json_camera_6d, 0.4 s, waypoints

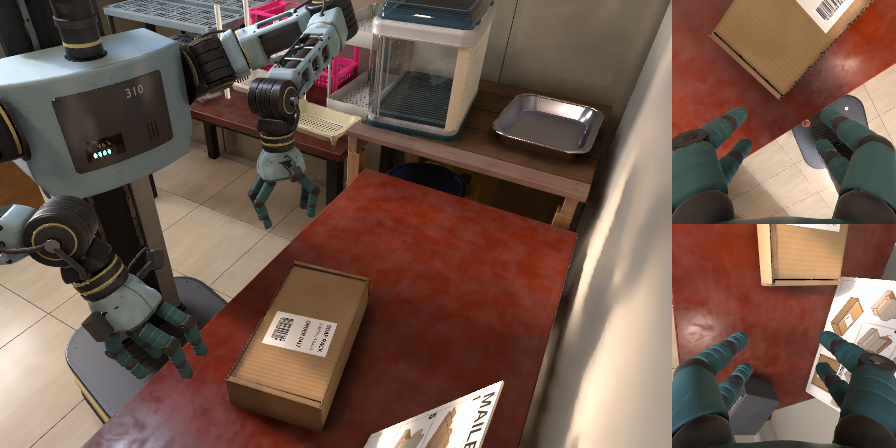R -228 183 656, 40 80 45, 87 -16 -47, 69, tips 18 -42 131, 19 42 131, -19 43 131, -19 -43 131. L -96 -23 930, 4 86 51, -91 25 -34, 71, tips 19 43 131, 19 -43 131, -19 -43 131, -19 43 131. Base. Camera 1352, 2 -79 -61
{"right": {"position": [-0.228, 0.183, 0.656], "rotation": [0.302, -0.579, 0.758, 0.867, -0.164, -0.471], "gripper": 0.069, "thumb": [0.018, -0.042, 0.131], "index": [0.019, 0.042, 0.131], "middle": [-0.019, 0.043, 0.131], "ring": [-0.019, -0.043, 0.131]}, "left": {"position": [-0.096, -0.023, 0.930], "rotation": [0.419, 0.449, -0.789, -0.907, 0.249, -0.340], "gripper": 0.071, "thumb": [0.019, 0.043, 0.131], "index": [0.019, -0.043, 0.131], "middle": [-0.019, -0.043, 0.131], "ring": [-0.019, 0.043, 0.131]}, "base": [0.000, 0.000, 0.000]}

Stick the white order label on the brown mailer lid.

{"right": {"position": [-0.228, 0.184, 0.657], "rotation": [0.303, -0.578, 0.758, 0.867, -0.164, -0.471], "gripper": 0.069, "thumb": [0.018, -0.043, 0.131], "index": [0.019, 0.043, 0.131], "middle": [-0.019, 0.043, 0.131], "ring": [-0.019, -0.043, 0.131]}, "left": {"position": [-0.096, -0.042, 0.943], "rotation": [0.348, 0.465, -0.814, -0.936, 0.221, -0.274], "gripper": 0.070, "thumb": [0.019, 0.044, 0.131], "index": [0.019, -0.044, 0.132], "middle": [-0.019, -0.043, 0.131], "ring": [-0.019, 0.043, 0.131]}, "base": [0.000, 0.000, 0.000]}
